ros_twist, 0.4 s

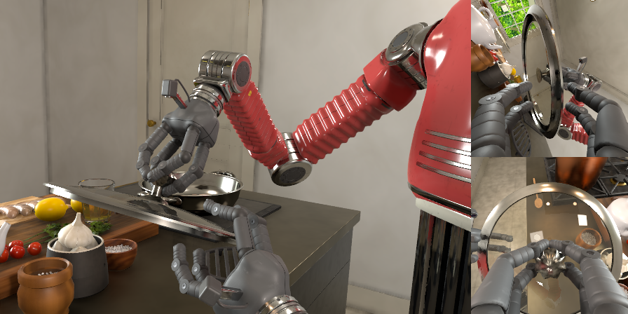R 536 -146 226, 53 43 -73, 63 -78 0, 0, tips 19 -7 142, 18 6 142, -18 11 143, -18 -10 143. L 480 -28 182, 33 -89 32, -51 12 85, 54, tips 18 35 147, 18 -35 147, -18 -35 147, -18 35 147. Camera 589 512 379, -25 -95 -17, -97 25 4

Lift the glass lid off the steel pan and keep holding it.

right_twist: {linear: {x: 0.000, y: 0.000, z: 0.000}, angular: {x: 0.00, y: 0.00, z: 0.00}}
right_gripper: {position: 0.000}
right_thumb: {thumb_x: 0.000, thumb_y: 0.000, thumb_z: 0.000}
right_index: {index_x: 0.000, index_y: 0.000, index_z: 0.000}
right_middle: {middle_x: 0.000, middle_y: 0.000, middle_z: 0.000}
right_ring: {ring_x: 0.000, ring_y: 0.000, ring_z: 0.000}
left_twist: {linear: {x: 0.032, y: -0.056, z: 0.003}, angular: {x: 0.00, y: 0.00, z: 0.00}}
left_gripper: {position: 0.034}
left_thumb: {thumb_x: 0.000, thumb_y: -0.021, thumb_z: -0.004}
left_index: {index_x: 0.000, index_y: 0.030, index_z: -0.004}
left_middle: {middle_x: 0.000, middle_y: 0.029, middle_z: -0.004}
left_ring: {ring_x: 0.000, ring_y: -0.029, ring_z: -0.004}
